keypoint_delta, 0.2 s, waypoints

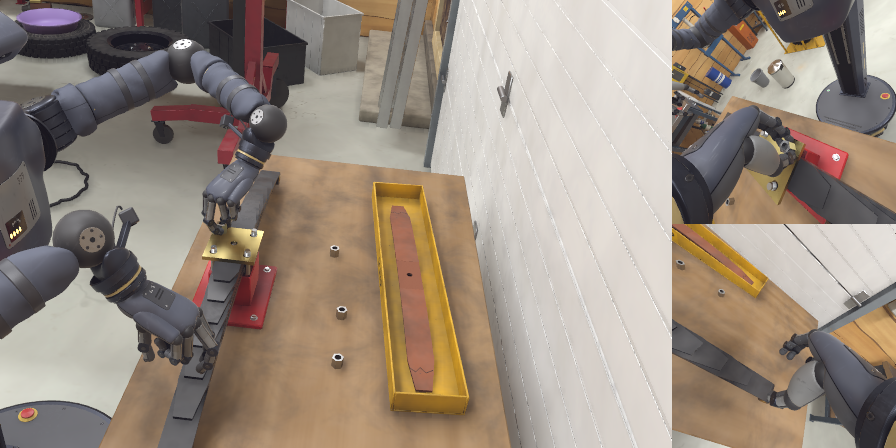R -168 692 715, 0 100 0, 99 0 -10, 61, tips 15 9 125, 24 85 126, 6 85 126, -10 40 66, -22 39 60. L -164 747 1152, 0 100 0, 67 0 75, 11, tips 17 -33 124, 24 -59 125, 6 -59 125, -10 -42 56, -22 -41 51. Base. Camera 892, 5 53 85, 100 -8 0

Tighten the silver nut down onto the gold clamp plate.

R500500500t500500500i500499500m500500500l501500499 L501500500496500488503500512t500475490i497512495m499514493r499498499l500499500 B500500500
